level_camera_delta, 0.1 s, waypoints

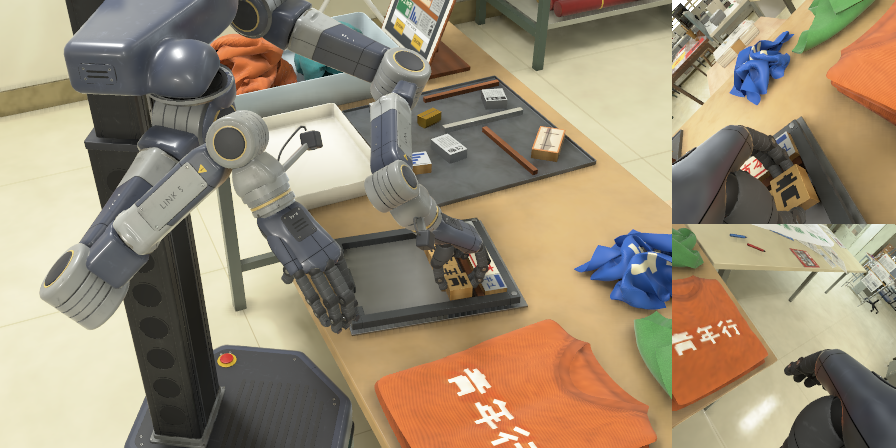R -54 797 910, 0 100 0, 72 0 -69, 96, tips 15 -12 123, 21 106 124, 4 106 125, -13 107 122, -28 104 102. L 173 1018 1191, 0 100 0, -98 0 -19, 36, tips 15 -21 124, 24 -72 125, 7 -72 125, -10 -43 56, -22 -42 51. Base. Camera 1063, -2 60 80, 100 4 0

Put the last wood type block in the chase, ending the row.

R500500500500499500500r500500500 L499511499500501501485t499490498i499504499m500506498r500500500l500500500 B500500500
